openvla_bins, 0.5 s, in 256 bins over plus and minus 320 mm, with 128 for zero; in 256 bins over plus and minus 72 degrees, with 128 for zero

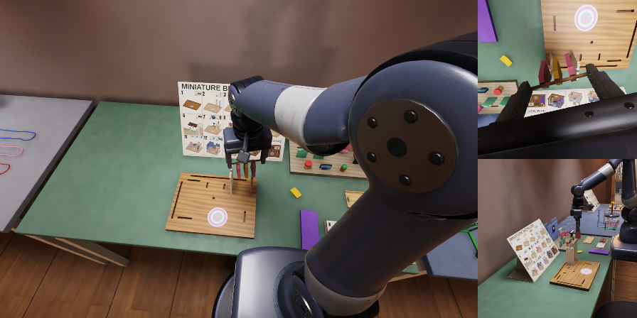R 21 6 625, 0 57 82, -99 13 -9, 83. Base. Head 5 55. Camera 787, 0 -57 -82

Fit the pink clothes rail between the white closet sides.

125 130 157 128 141 147 169 128 128 128 128 128
